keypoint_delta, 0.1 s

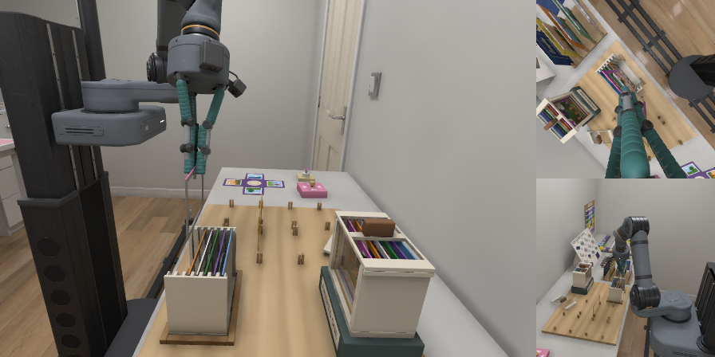R -116 144 455, 0 93 -37, -100 0 -1, 6. Base. Camera 398, 1 33 94, 100 -4 0

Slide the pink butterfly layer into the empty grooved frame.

R498506466495500498506500498 B500500500
